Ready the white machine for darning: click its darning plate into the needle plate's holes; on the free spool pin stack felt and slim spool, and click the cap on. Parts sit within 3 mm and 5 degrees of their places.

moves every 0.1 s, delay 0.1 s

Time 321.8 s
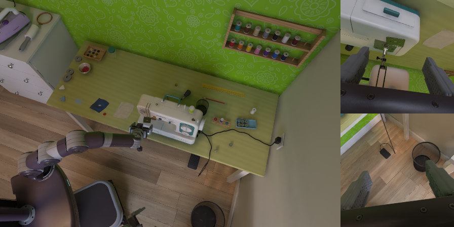C566 R468817248559571539555500416094e401715225 L456826374511575565401500517094e395741325

L501506506514499498500
L501506506516499497500
L501507506517499497500
L501507507518499498500
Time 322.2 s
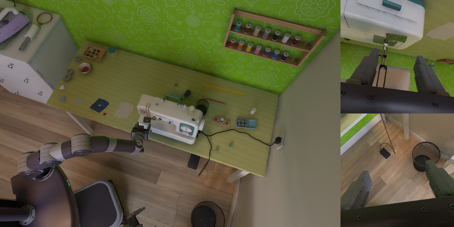C566 R468817248559571539555500416094e401715225 L456828377511561578401499515062e398748323

L502506507518499498500
L502506506518500497500
L501506506517500497500
L501506505517499497500
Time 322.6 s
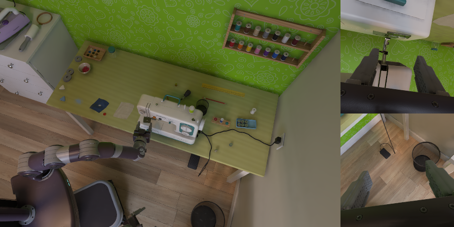C566 R468817248559571538555500416094e401715225 L458831380512538592401499513062e403761320

L501506505517499498500
L500508508516499498500
L500510511513500498500
L500510512510500499500
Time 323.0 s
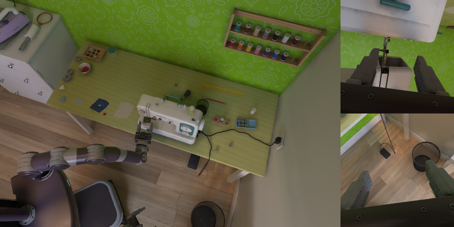C566 R468817248559571539555500416094e401715225 L459835383511514598401499511062e405777320

L499510512507500499500
L499508508
L499506503501501500500
hold
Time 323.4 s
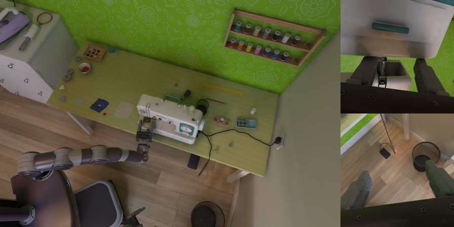C566 R468817248559571539555500416094e401715225 L459839387510504599401500510062e405789322

hold
hold
L498502501500500501481
hold
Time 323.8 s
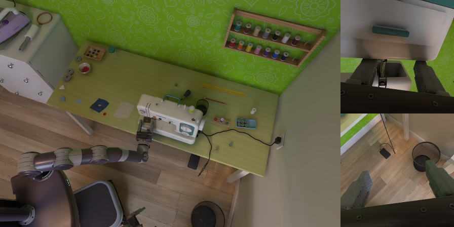C566 R468817248559571539555500416094e401715225 L459839387511503599401500511062e404790322

L498502501
hold
hold
L498502500499500501495
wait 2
L498497499
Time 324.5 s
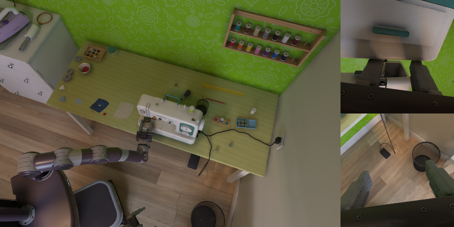C566 R468817248559571539555500416094e401715225 L459839387511503599401500511047e404790322

L497492498
L497487496500500500500
L494487495
R499499500 L482491493500501500500
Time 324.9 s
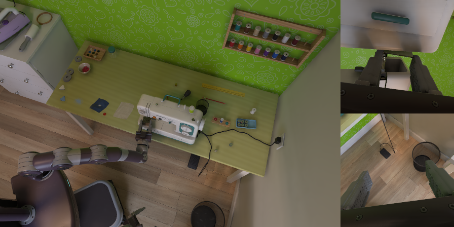C566 R468817248559571539555500416094e401715225 L458836386511504599401499511047e405785322

L470497492500503498500
L465502492498503488500
L466504493496502476500
L473506495494502465500
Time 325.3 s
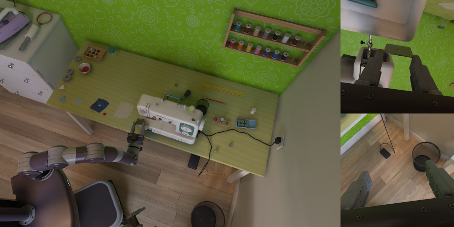C566 R468817248559571539555500416094e401715225 L446836382517504598402512516047e404774321

L481507498492501458500
L485507499491500456500
L486507499492501456500
L486507498492501455500e500507502
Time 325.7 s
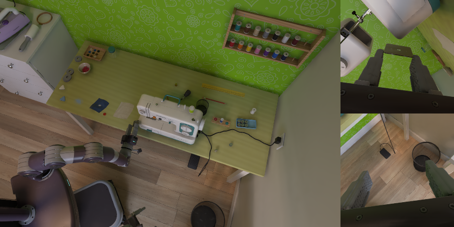C566 R468817248559571539555500416094e401715225 L438839381521504598429570513047e402772321

L487507498492501455500e500508502
L488508498491501455500e498509502
L489509498491502455500e498510501
L493512497490502456500
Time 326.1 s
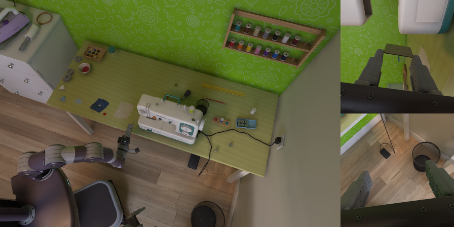C566 R468817248559571539555500416094e401715225 L433842380525501597491600501047e401775322

L498515496489502456500
L500517495488503456500
L501517495487503456500
L500518495487503457500
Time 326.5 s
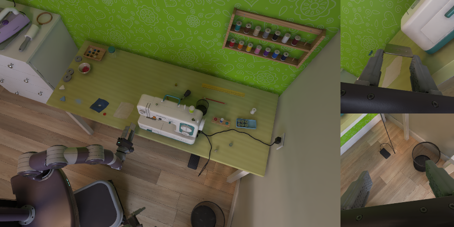C566 R468817248559571539555500416094e401715225 L432850379529500596555582483047e401782321

L500517495488503457500
L500516495488503458500
L500515496489503461500
L500511497491503470500
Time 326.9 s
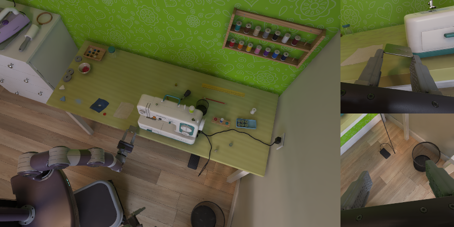C566 R468817248559571539555500416094e401715225 L433857376533498595591528469047e399791320

Re500500500 L500507498494502480500e487512498
L499502499497501490500e487508497
hold
L499500500
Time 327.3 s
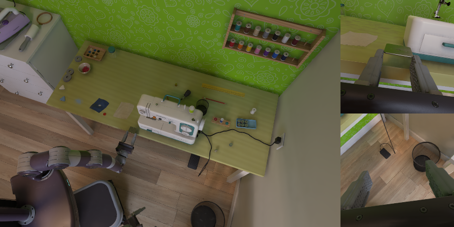C566 R468817248559571539555500416094e401715225 L433860376534496594594501466047e395797319

L500500500500500500500
L499500500
L499506501500500499500
L500512503
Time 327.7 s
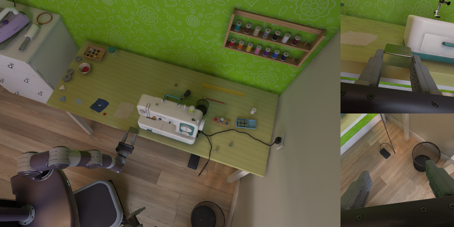C566 R468817248559571539555500416094e401715225 L433861376534496594594501466047e394797319

L500514503
L500513503
L500509502
L499506501
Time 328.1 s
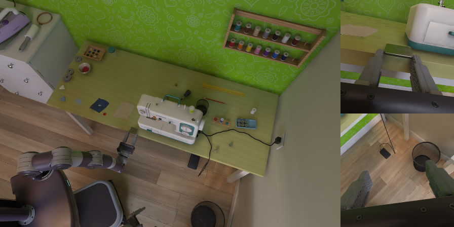C566 R468817248559571539555500416094e401715225 L434867377534496594594500466047e393804320

hold
L499500501500500500512
hold
L500500501
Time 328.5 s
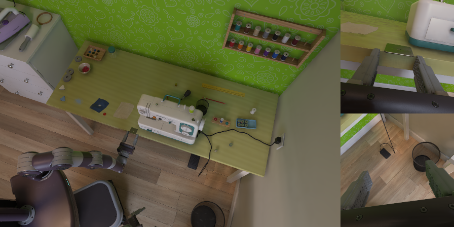C566 R468817248559571539555500416094e401715225 L434868377534496594594500466059e393806320

hold
L499498500499500500500
L499492499498500500500
L499484498497500501500
L499480498496500501500
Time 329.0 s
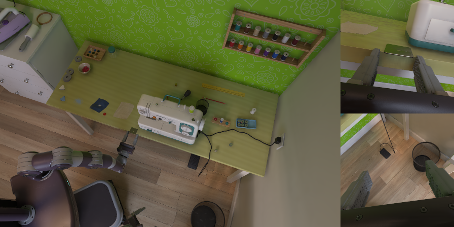C566 R468817248559571539555500416094e401715225 L434867377534497594594500466059e393803320

L499480499495500501500
L501488506e498484504
L503498512
L503505510
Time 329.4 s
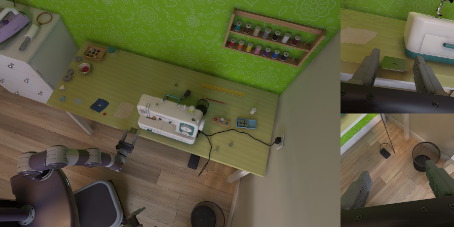C566 R468817248559571539555500416094e401715225 L434860377535504594594500465059e394793320

L501508504
hold
hold
hold
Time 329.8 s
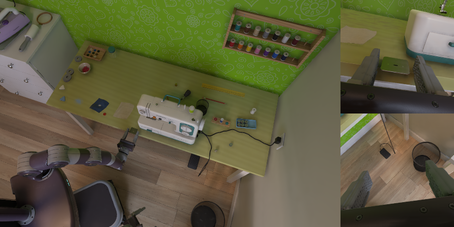C566 R468817248559571539555500416094e401715225 L435862380534503594594500466059e393796322

L499500500
L499498499
hold
L499498500
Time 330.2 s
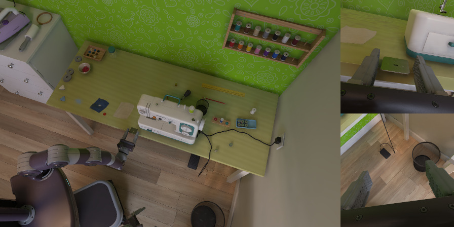C566 R468817248559571539555500416094e401715225 L435862380534503594594500465059e394795322

hold
L499499500500501500497
L499499500500501500496
hold
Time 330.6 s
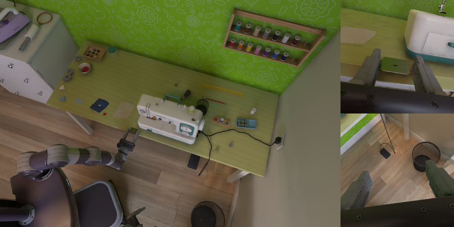C566 R468817248559571539555500416094e401715225 L435862380535503593594500465055e393795322

L499499500500499500497
hold
L499500500500500500497
hold
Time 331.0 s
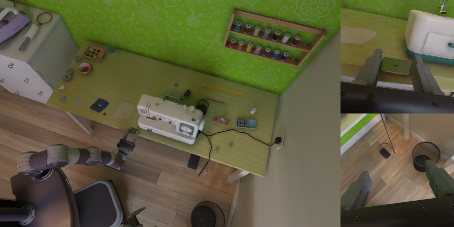C566 R468817248559571539555500416094e401715225 L435861380535503594594500465049e394795322

L499499500500500500497
hold
hold
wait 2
L499499500500500500493
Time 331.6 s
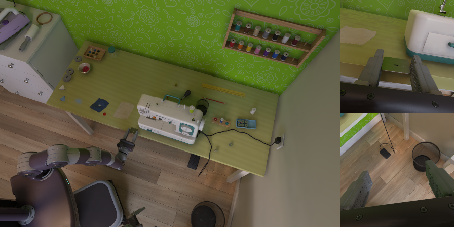C566 R468817248559571539555500416094e401715225 L435862380535503594594500465048e394795322

L499498501
L500493502
L500485503
L500474503
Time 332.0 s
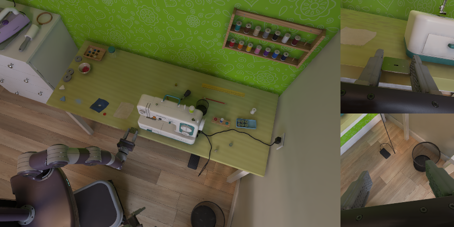C566 R468817248559571539555500416094e401715225 L435860380535503594594500465047e394794322

L500464502
L500457503
L502455504
L512462505
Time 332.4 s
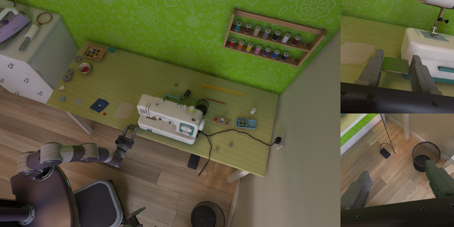C566 R468817248559571539555500416094e401715225 L435846381535504593594500465047e393779323

L524473506
L532488506500499499500
L536500505
L537506505500500500500
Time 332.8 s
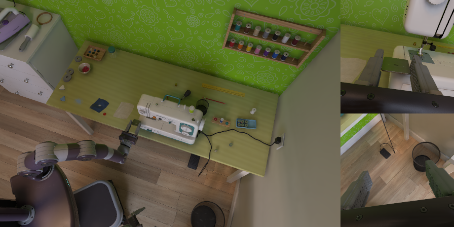C566 R468817248559571539555500416094e401715225 L445834384534503594594500466047e395772323

L535506504
L527505503
L518503502
L509501500
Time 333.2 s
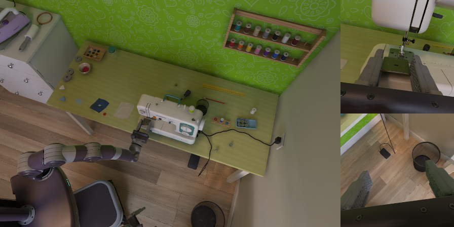C566 R468817248559571538555500416094e401715225 L460837386533503594594500467047e398782323

hold
hold
hold
L501502508
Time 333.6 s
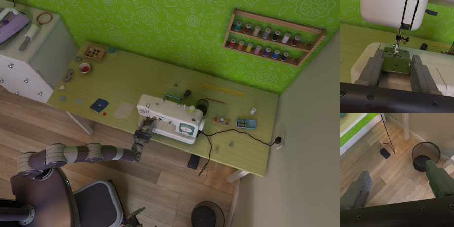C566 R468817248559571539555500416094e401715225 L462838386534504594594500466047e399783323

L503504515
L504503517
L504500517
L504499516
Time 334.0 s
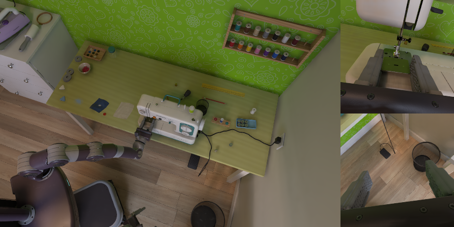C566 R468817248559571539555500416094e401715225 L464839391533504594594500467047e399787326

L503500514
L502501508
L500502503
hold
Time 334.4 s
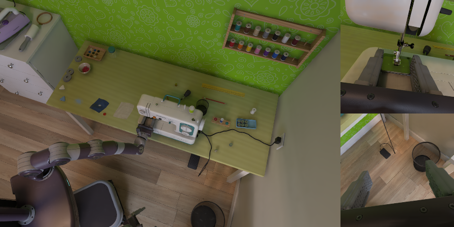C566 R468817248559571539555500416094e401715225 L466839397534503594594500466047e399790329

hold
hold
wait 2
L500502502
L500502504
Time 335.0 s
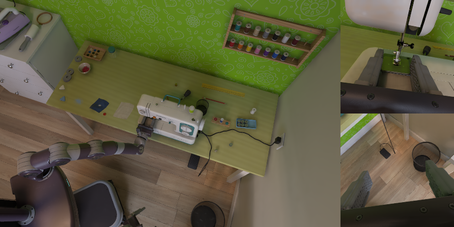C566 R468817248559571539555500416094e401715225 L466839397534503594594500466047e398790329

L500502505
L500501504
L499501503
L499501503
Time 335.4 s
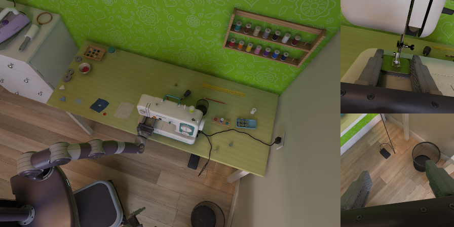C566 R468817248559571539555500416094e401715225 L467839398534503594594500466047e398791330

hold
L499501501
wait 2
L499501500
L498501499
L498501498
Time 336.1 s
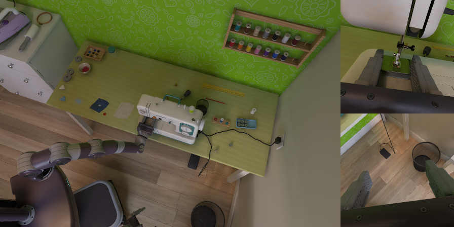C566 R468817248559571539555500416094e401715225 L467839399534503594594500466047e398791331

L498501497
L498501497
L498501497
L498501498
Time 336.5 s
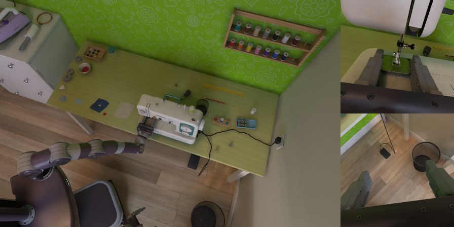C566 R468817248559571539555500416094e401715225 L467839398534503594594500466047e398791330

hold
hold
L499501500
L500501501
hold
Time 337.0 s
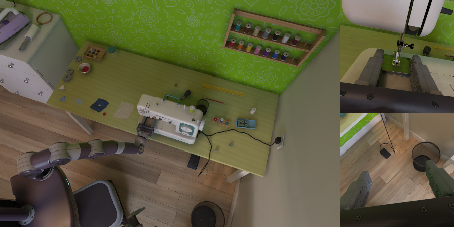C566 R468817248559571539555500416094e401715225 L467839398534503594594500466047e398791330

L499501501499500501510
L499501500499500501506
L499500500500500500500
L498498499
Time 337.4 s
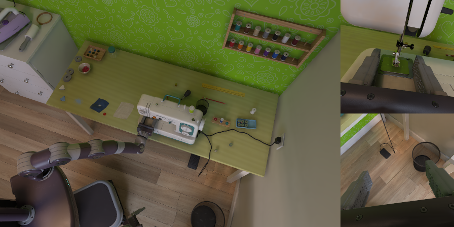C566 R468817248559571539555500416094e401715225 L467839398534504594594500466057e399791330

L498495498
hold
hold
hold
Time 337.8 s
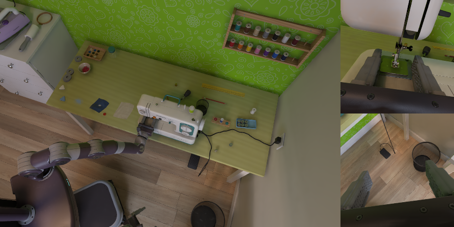C566 R468817248559571539555500416094e401715225 L467838397534504594594500466053e399789330

L499498501500500499494
hold
L498499500500500500494
hold
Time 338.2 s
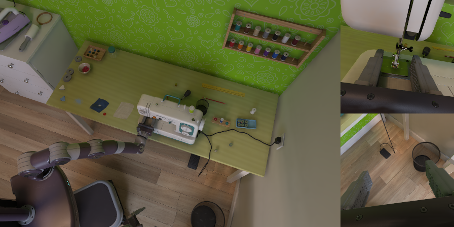C566 R468817248559571539555500416094e401715225 L467838398534504594594499466041e399789330

L499499500500500500494
hold
L499499500500500500494
hold
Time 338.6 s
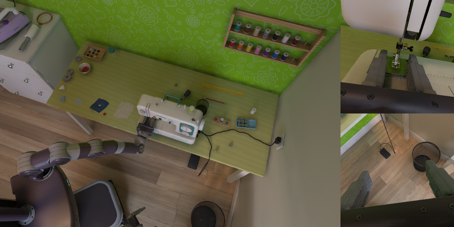C566 R468817248559571539555500416094e401715225 L467838398534504594594500466029e399789330

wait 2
L499501500
L499504500
L499504500
hold
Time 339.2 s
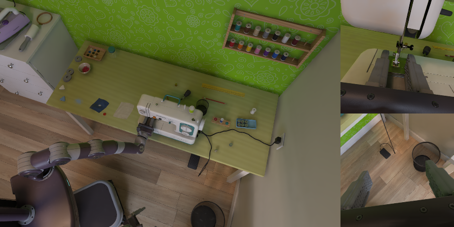C566 R468817248559571539555500416094e401715225 L467839398534503594594500466029e398790330

hold
hold
L498501500
L498499500
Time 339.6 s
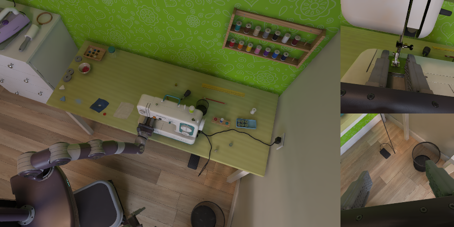C566 R468817248559571539555500416094e401715225 L467839398534503594594500466029e398791330

L498498500
L499498500500500500523
hold
hold
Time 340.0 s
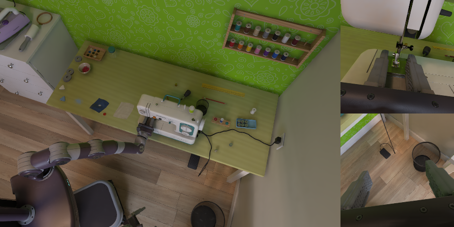C566 R468817248559571539555500416094e401715225 L467839398534503594594500466047e398790330

hold
hold
L499502500
L499504500
hold
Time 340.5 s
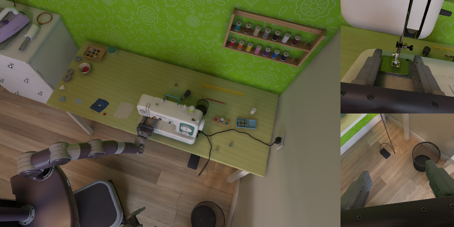C566 R468817248559571539555500416094e401715225 L467839398534503594594500466052e398790330

hold
hold
L498501500499500500494
hold
hold
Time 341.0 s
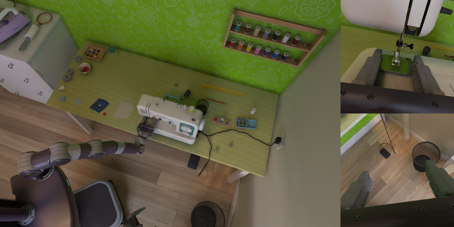C566 R468817248559571539555500416094e401715225 L467839398534503594594500466050e398791330

L499501499500500500494
hold
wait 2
L499499499
hold
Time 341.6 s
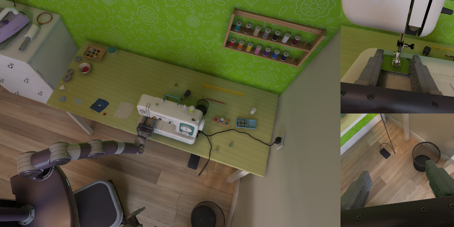C566 R468817248559571539555500416094e401715225 L466839398534503594594500466047e398791330

hold
L500498499
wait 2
L500498499500500500510
L500498499500500500509
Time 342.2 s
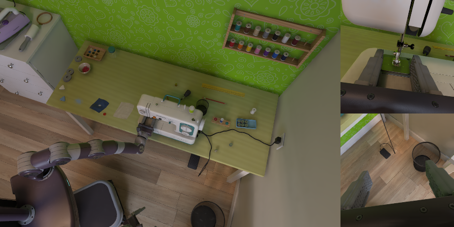C566 R468817248559571539555500416094e401715225 L466839398534503594594500466047e398790330

L499499500
hold
L497498495
L494496486
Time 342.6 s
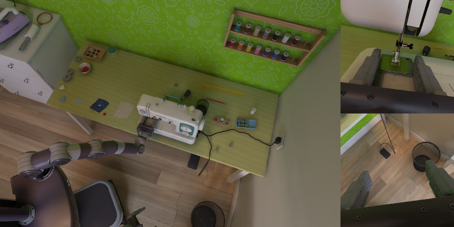C566 R468817248559571539555500416094e401715225 L467839397534503594594500466056e398790330

L490494475
L487494464
L481494459499499501500
L474493459498497502500
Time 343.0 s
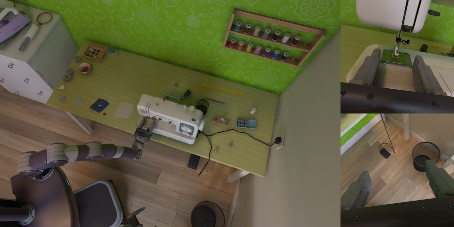C566 R468817248559571538555500416094e401715225 L463837387534503594594500466056e399784324

L464494473495494504500
L454496496492491507500
L449497513490488509500
L447498521489487510500
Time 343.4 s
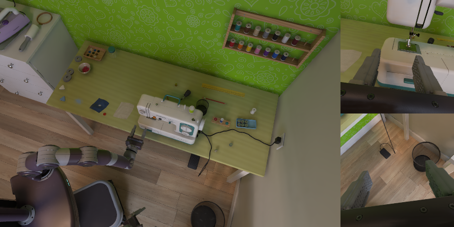C566 R468817248559571539555500416094e401715225 L448835376527512595596504472056e396770317

L448498524490488510500
L449496526491489509500
L450495528492491507500
L452495530494493506500
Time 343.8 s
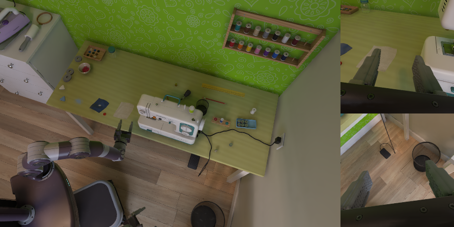C566 R468817248559571539555500416094e401715225 L426834386509529595598515486056e390757324

L455495533495494505500
L457494536497495503500
L459493537498497502500
L460493537498498502500
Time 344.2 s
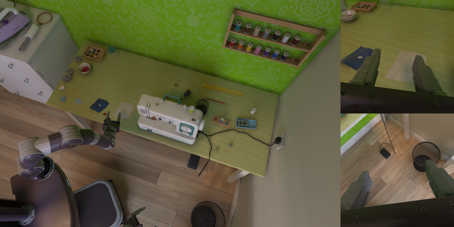C566 R468817248559571539555500416094e401715225 L406832401499536593598521493056e381749335

Re499500500 L461493538499498501500e478490528
L461493538499498501500
L461493538499498501500
L461493538499498501500
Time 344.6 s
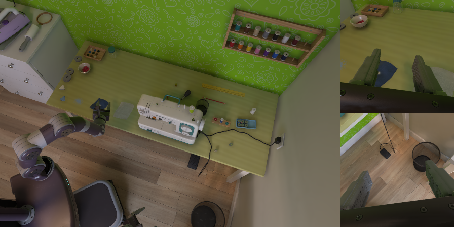C566 R468817248559571539555500416094e401715225 L390829418496538592597523494056e371744347

L461493538499499501500
L461492537499499501500
L461492537499498501500
L461492538
